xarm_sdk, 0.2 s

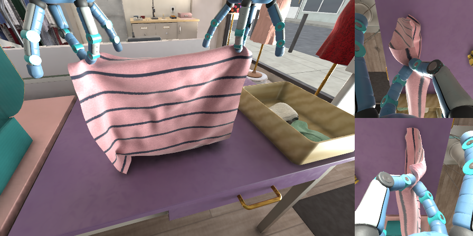R 465 -242 1115, -1 0 -100, -72 70 1, 0, tips 0 -6 120, 75 0 122, 0 6 120, -75 0 122. L 466 61 1117, 1 0 -100, 70 71 1, 0, tips 0 0 122, 75 0 122, 0 -12 121, -75 0 122. Base. Head -15 38. Camera 160 -22 1197, 76 -20 -62, -26 -97 0
right.set_servo_cartesian([465.1, -242.1, 1114.8, 179.6, -0.2, -134.2])
right.set_gripper_position(0)
right.move_thumb(0.0, -6.2, 120.4)
right.move_index(75.3, 0.0, 121.5)
right.move_middle(0.0, 6.2, 119.8)
right.move_ring(-75.3, 0.0, 121.7)
left.set_servo_cartesian([466.4, 61.0, 1117.1, 179.5, 0.3, 135.3])
left.set_gripper_position(0)
left.move_thumb(0.0, 0.2, 121.6)
left.move_index(75.1, 0.0, 121.8)
left.move_middle(0.0, -11.9, 121.2)
left.move_ring(-75.2, 0.0, 121.6)
base.move(0.0, 0.0, 0.0)
head.move(-15.0, 37.9)

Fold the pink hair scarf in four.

right.set_servo_cartesian([445.4, -242.7, 1097.6, 179.5, -0.3, -134.2])
right.move_thumb(0.0, 11.4, 107.5)
right.move_index(75.9, 0.0, 121.7)
right.move_middle(0.0, -18.6, 98.9)
right.move_ring(-75.9, 0.0, 121.1)
left.set_servo_cartesian([446.9, 60.8, 1099.2, 179.5, 0.2, 135.3])
left.move_thumb(0.0, -20.4, 104.6)
left.move_index(75.0, 0.0, 121.8)
left.move_middle(0.0, 18.1, 98.4)
left.move_ring(-74.9, 0.0, 121.7)
base.move(-0.1, 0.0, 0.0)
